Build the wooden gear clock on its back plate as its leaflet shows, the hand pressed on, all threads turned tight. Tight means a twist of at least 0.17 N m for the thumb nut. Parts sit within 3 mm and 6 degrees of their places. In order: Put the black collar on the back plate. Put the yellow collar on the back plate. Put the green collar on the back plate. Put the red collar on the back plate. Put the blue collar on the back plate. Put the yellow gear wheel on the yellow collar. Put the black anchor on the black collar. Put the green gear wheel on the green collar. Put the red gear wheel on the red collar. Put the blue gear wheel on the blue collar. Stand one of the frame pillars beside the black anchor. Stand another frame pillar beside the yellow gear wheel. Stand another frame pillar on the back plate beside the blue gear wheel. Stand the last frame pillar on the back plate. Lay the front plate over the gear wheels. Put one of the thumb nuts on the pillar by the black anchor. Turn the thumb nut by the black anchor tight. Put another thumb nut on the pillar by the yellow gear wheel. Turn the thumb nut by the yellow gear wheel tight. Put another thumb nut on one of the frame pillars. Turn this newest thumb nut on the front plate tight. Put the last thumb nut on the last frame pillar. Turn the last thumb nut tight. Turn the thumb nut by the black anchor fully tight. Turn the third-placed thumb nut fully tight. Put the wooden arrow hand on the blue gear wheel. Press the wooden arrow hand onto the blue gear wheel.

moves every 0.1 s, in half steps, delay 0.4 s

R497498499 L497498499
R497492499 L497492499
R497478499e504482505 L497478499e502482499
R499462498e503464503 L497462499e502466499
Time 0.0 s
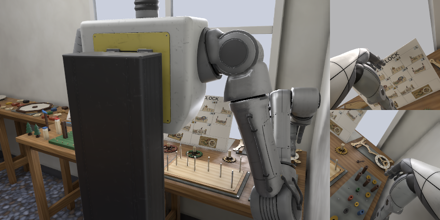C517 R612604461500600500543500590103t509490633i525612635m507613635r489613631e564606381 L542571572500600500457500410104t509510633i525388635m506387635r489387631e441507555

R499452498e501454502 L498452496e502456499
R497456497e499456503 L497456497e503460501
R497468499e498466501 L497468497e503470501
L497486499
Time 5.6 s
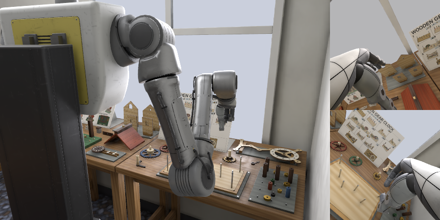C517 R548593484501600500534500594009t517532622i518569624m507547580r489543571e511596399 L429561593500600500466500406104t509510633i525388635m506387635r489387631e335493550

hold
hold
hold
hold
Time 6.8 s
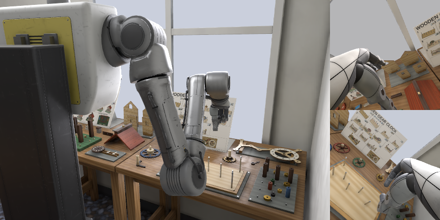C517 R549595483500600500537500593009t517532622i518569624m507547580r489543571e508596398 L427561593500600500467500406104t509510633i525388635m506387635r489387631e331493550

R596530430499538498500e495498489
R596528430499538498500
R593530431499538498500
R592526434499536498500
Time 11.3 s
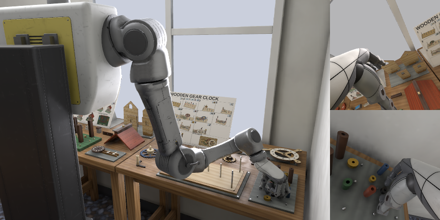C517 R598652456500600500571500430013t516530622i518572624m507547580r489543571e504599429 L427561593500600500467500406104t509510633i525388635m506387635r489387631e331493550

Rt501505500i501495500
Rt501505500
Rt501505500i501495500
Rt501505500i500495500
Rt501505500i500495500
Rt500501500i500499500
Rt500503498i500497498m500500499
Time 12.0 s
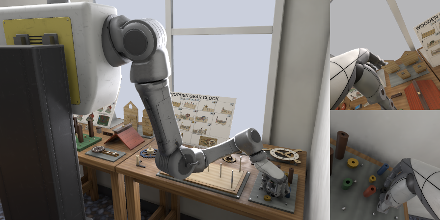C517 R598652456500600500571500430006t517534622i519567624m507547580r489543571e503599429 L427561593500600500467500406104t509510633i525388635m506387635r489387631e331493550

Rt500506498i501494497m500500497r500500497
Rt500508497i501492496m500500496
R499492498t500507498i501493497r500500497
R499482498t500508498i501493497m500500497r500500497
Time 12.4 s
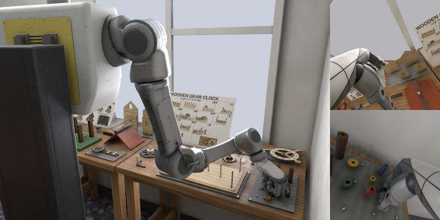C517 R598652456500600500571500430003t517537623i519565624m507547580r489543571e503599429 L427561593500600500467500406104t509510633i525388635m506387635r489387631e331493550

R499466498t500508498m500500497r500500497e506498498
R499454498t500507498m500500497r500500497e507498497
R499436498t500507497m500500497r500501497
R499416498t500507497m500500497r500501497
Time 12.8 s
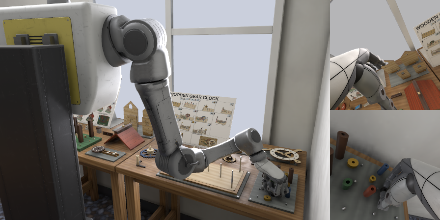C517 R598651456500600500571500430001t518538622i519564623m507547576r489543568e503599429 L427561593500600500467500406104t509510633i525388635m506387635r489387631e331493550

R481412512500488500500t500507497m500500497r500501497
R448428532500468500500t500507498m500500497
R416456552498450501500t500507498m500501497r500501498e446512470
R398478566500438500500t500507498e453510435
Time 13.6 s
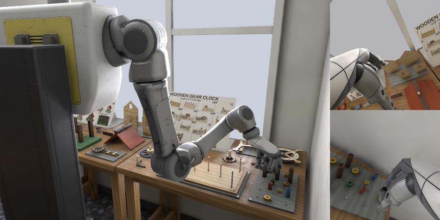C517 R584628466501600500589499455001t518538622i519564623m507548568r489545561e496600422 L427561593500600500467500406104t509510633i525388635m506387635r489387631e331493550

R385504572502430504500t500507498e489496468
R386502574502430504500t500507498e484500483
R386500576502428504500t500507498e495498489
R386500574501428502500t500507497e512496493
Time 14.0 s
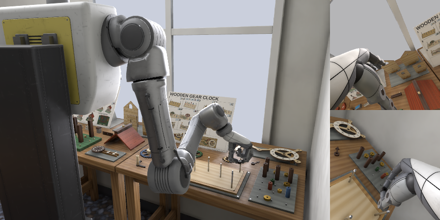C517 R564628479502600499600498496002t518538622i519564623m507549568r489547560e499598402 L427561593500600500467500406104t509510633i525388635m507387635r489387631e331493550

R387500573501428502500t500507497e522496502
R389500572502430504500t500507497e531498511
R393500571502432504500t499507498e535498522
R401500563502438504500t499507498e534498529 L499498498
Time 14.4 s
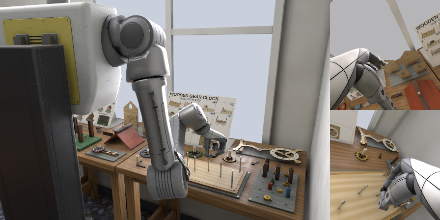C517 R538628496501600499587499549002t518538622i519564623m507549568r489547560e498598399 L426561593500600500467500406104t509510633i525388635m506387635r489387631e331493550

R419508551502450504500t499507498e529498527
R445518534503466503500t499507498
R470520517503482501500t499507498
R489514505501492502500t499507498
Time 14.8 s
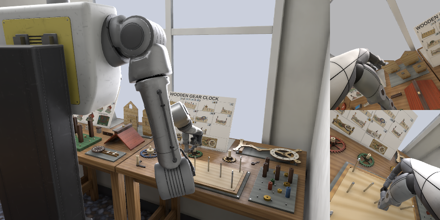C517 R519628508501600499560500580002t518538622i519564623m507549568r489547560e504598403 L427561593500600500467500406104t509510633i525388635m506387635r489387631e331493550

Rt499507498
Rt499507498
Rt499507498
Rt499507498
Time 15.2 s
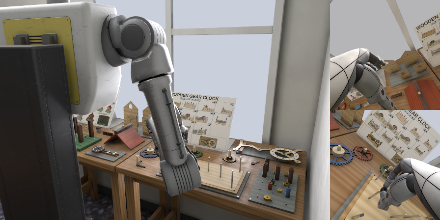C517 R509631515501600500542500591002t518538622i519564623m507549568r489547560e506597406 L426561593500600500467500406104t509510633i525388635m506387635r489387631e331493550

Rt499507497
R498500496t499507497
R497502497t499507497
R497504497t499507498
R499506498t499507498
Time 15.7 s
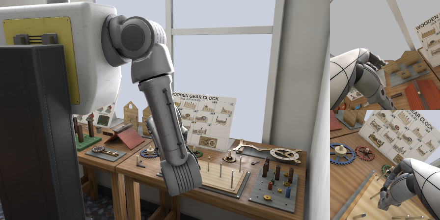C517 R509631515500600500541500591002t518538622i519564623m507549568r489547560e506597405 L426561593500600500467500406104t509510633i525388635m506387635r489387631e331493550

R501508497t499507498
R501510497t499507498
Rt499507498
R499502498t499507498
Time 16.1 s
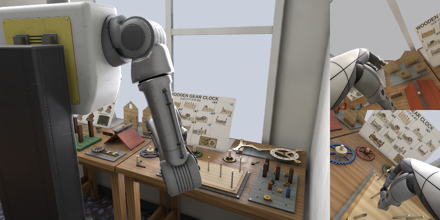C517 R509632515500600500541500591002t518538622i519564623m507549568r489547560e506597405 L426561593500600500467500406104t509510633i525388635m506387635r489387631e331493550

Rt499507498
Rt499507498
Rt499507498
R499504498t499507498
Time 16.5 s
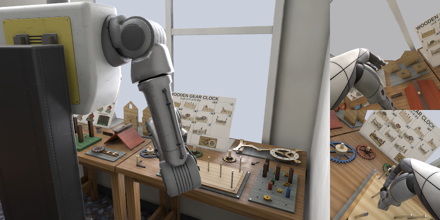C517 R509634514500600500541500591002t518538622i519564623m507549568r489547560e506597405 L426561593500600500467500406104t509510633i525388635m506387635r489387631e331493550

R499512498t499507497
R499524498t499507497
R499536498t499507498
R499550498t499507498
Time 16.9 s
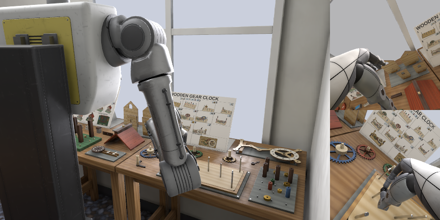C517 R509634515500600500541500591002t518538622i519564623m507549568r489547560e505597405 L426561593500600500467500406104t509510633i525388635m507387635r489387631e331493550

R499556498t499507498
R499552498t499507498
R501540497t499507498
R501522497t499507498
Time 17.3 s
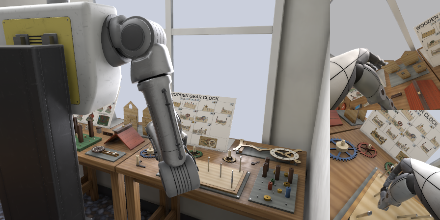C517 R509641515500600500541500591002t518538622i519564623m507549568r489547560e504598404 L427561593500600500467500406104t509510633i525388635m506387635r489387631e331493550

Rt499507498
Rt499507498
Rt498507497
Rt499506498i501494498
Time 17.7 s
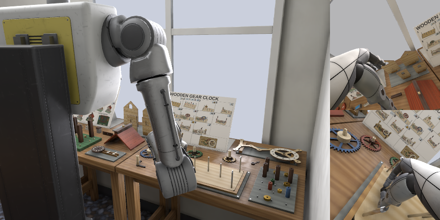C517 R509650514500600500541500591002t518538622i519564623m507549568r489547560e502598404 L426561593500600500467500406104t509510633i525388635m506387635r489387631e331493550

Rt499502499i500498499
Rt500499500i500501500
hold
Rt500499500i500501500
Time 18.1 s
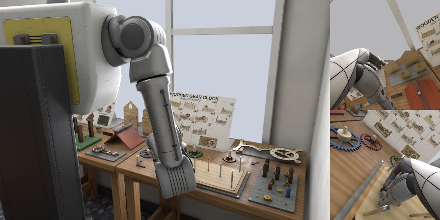C517 R509650514500600500541500591002t518538622i519564623m507549568r489547560e502598404 L426561593500600500467500406104t509510633i525388635m506387635r489387631e331493550

Rt500499500i500501500
Rt500497500i500503500
Rt499493500i499507500m500499504r500499503
Ri499506500m500498507r500499506
Rm500498508
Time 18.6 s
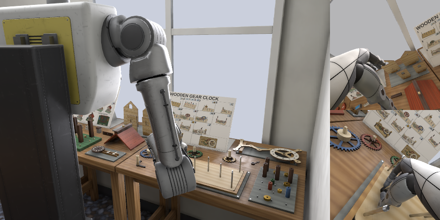C517 R509650514500600500541500591005t517536622i518566624m507549568r489547560e502598403 L426561593500600500467500406104t509510633i525388635m506387635r489387631e331493550

Rm500499508r500499506
Rr500498505
R499494498m500501504r500498504
R499472498e512498504
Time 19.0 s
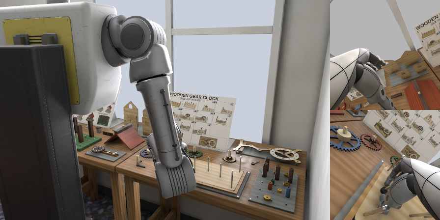C517 R509650514500600500541500591013t516530622i518572623m507547574r489546565e502598404 L426561593500600500467500406104t509510633i525388635m506387635r489387631e331493550

R499446498r500500501
R501418497r500500501
R505400496
R521398489
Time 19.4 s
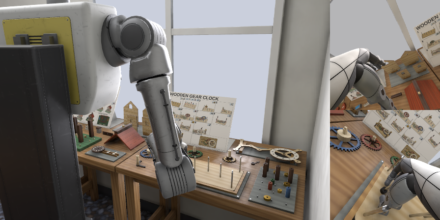C517 R509647514500600500541500591014t516529622i518573624m507547580r489543571e503598403 L426561593500600500467500406104t509510633i525388635m506387635r489387631e331493550

R542412476
R577446457e560476468
R604480442e569464443
R618496434e570454430
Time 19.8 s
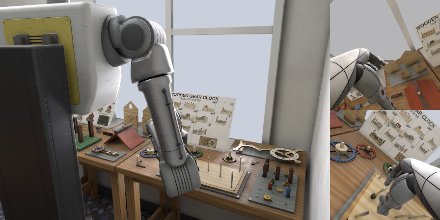C517 R511628513500600500541500591015t516529622i518573624m507547580r489543571e507597404 L426561593500600500467500406104t509510633i525388635m506387635r489387631e331493550

R619498433
R618498434
R618500434
R616498434
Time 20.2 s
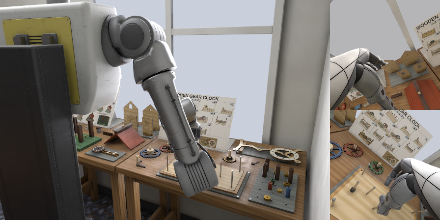C517 R532623502500600500541500591015t516529622i518573624m507547580r489543571e519590394 L427561593500600500467500406104t509510633i525388635m506387635r489387631e331493550

R618498434
R616498434
R616500434
R618498434
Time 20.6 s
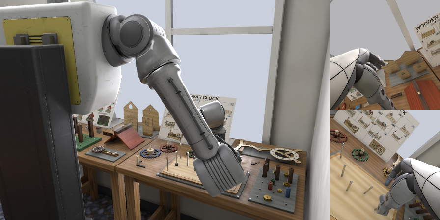C517 R553623491500600500541500591015t516529622i518573624m507547580r489543571e531579380 L427561593500600500467500406104t509510633i525388635m506387635r489387631e331493550

R618498434
R616498434
R612500436
R600508443
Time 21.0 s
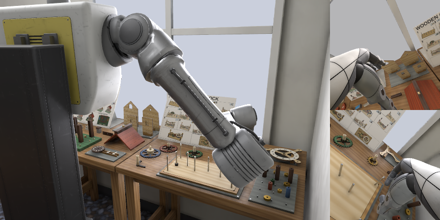C517 R577623478499600500541500591015t516529622i518573624m507547580r489543571e540565371 L427561593500600500467500406104t509510633i525388635m506387635r489387631e331493550

R582520453
R549534471
R519540488
R500528496
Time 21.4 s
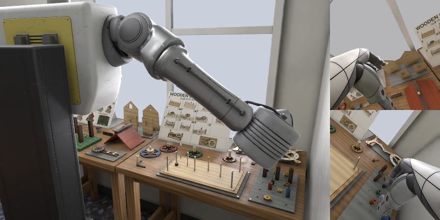C517 R601624465499600500541500591015t516529622i518573624m507547580r489543571e549551368 L427561593500600500467500406104t509510633i525388635m506387635r489387631e331493550

hold
R496498500
hold
hold
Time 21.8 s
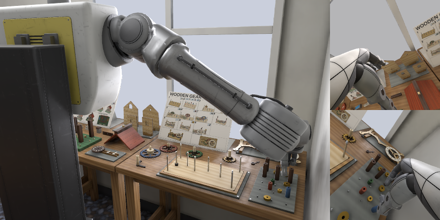C517 R608631462500600500541500591015t516529622i518573624m507547580r489543571e551551370 L427561593500600500467500406104t509510633i525388635m506387635r489387631e331493550

hold
hold
R496496502
hold
hold
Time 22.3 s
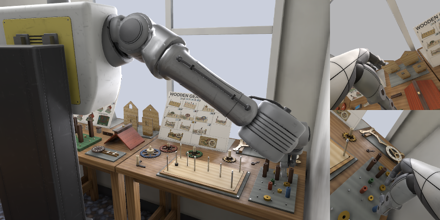C517 R608632462500600500541500591015t516529622i518573624m507547580r489543571e551552370 L427561593500600500467500406104t509510633i525388635m506387635r489387631e331493550

hold
R497522499t500501500i500499500
R497546499
R497564499
R498568501
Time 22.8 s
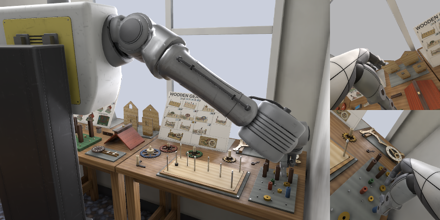C517 R607631462500600500541500591015t516529622i518573624m507547580r489543571e551552370 L427561593500600500467500406104t509510633i525388635m507387635r489387631e331493550

R497560499
R497544499
R497532499
R497524499
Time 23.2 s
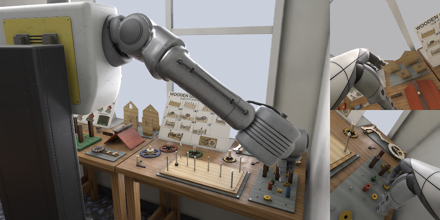C517 R607643462500600500541500591013t516530622i518572624m507547580r489543571e549558375 L427561593500600500467500406104t509510633i525388635m507387635r489387631e331493550

R497514499
hold
hold
hold
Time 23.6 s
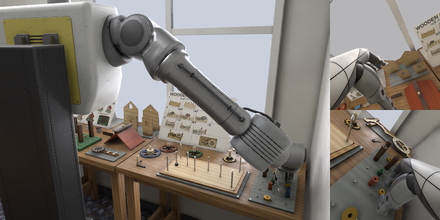C517 R607651462500600500541500591013t516530622i518572624m507547580r489543571e548562378 L427561593500600500467500406104t509510633i525388635m506387635r489387631e331493550

Rt500503500i500497500
Rt501505500i501495500
hold
Rt501505500i501495500
Rt501505500i500495500
Rt501505500
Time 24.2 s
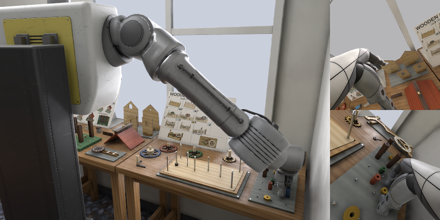C517 R607652462500600500541500591011t516531622i518571623m507547580r489543571e548562379 L427561593500600500467500406104t509510633i525388635m507387635r489387631e331493550

Rt500501500i500499500
Rt500503499i501497499m500500499r500500499
Rt500505498i501494497m500500497r500500497
Rt500507497i501492496
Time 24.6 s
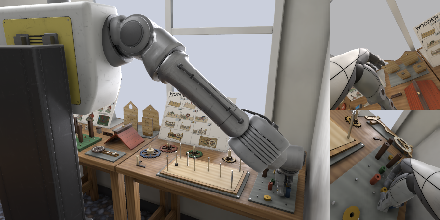C517 R607652462500600500541500591003t517537623i518565624m507547580r489543571e548562379 L427561593500600500467500406104t509510633i525388635m506387635r489387631e331493550

R497492499t500507497m500500497r500500497
R497480499t500508497i501493497m500500497r500500497
R497466499t500508498m500500497r500500497
R499456498t500508498m500500497r500500497
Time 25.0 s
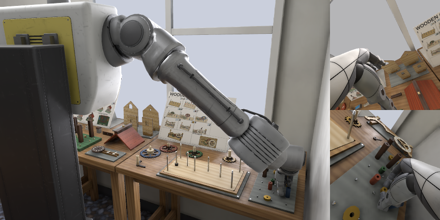C517 R607652462500600500541500591002t517537622i519564623m507547578r489544570e548562379 L427561593500600500467500406104t509510633i525388635m506387635r489387631e331493550

R497442497t500507498m500500497r500501497
R497422499
R483416507500498500500t500507498m500500497r500501497
R458422524501496502500
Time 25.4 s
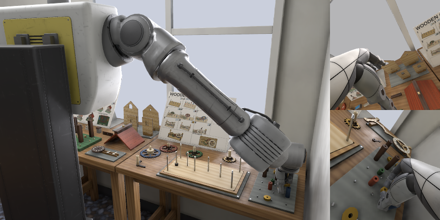C517 R607648462500600500541500591001t518538622i519564623m507547574r489544566e549560376 L427561593500600500467500406104t509510633i525388635m507387635r489387631e331493550

R426444542501494502500t500507498m500500497r500501498
R403472553500494500500
R392492562500494500500t500507498m500501498r500501499
R389498566501494502500t500507498r500501499
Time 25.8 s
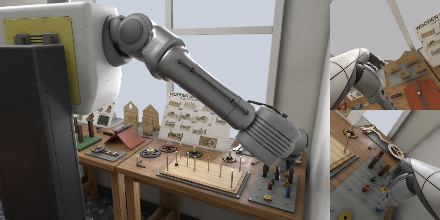C517 R606633463500600500541500591001t518538622i519564623m507547571r489545563e550553370 L427561593500600500467500406104t509510633i525388635m506387635r489387631e331493550

R387500567501494502500t500507498
R388498564502494499500t500507498
R388498564500492500500t500507498e460564540
R388498564500492500500t500507498e464562548
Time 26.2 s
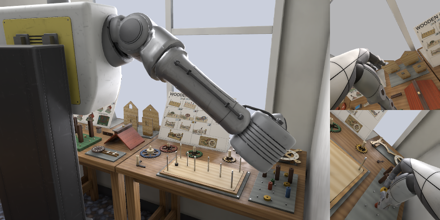C517 R586628474500600500537500593002t518538622i519564623m507548568r489546561e544562372 L427561593500600500467500406104t509510633i525388635m506387635r489387631e331493550

R388498564501492502500t500507498e463558552
R390498563501494502500t500507497e463554557
R390498563501494502500t500507497
R390500563500492500500t500507498
